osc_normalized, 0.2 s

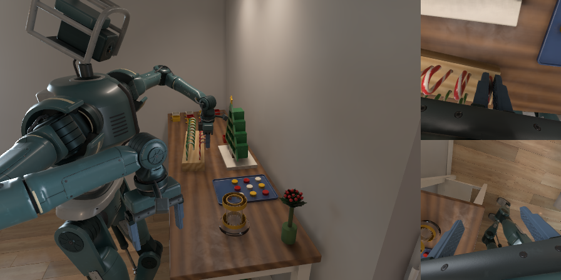R 302 -345 240, 0 0 -100, -77 -64 0, 96. L 362 377 129, -3 0 -100, 9 -100 0, 8. Base. Camera 458 -819 679, -6 91 -40, 100 6 -3

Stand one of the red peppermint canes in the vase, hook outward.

[0.000, 0.000, 0.000, 0.000, 0.000, 0.000, -0.75, 0.000, 0.000, 0.045, 0.000, 0.000, 0.000, 0.90, 0.000, 0.000, 0.000]
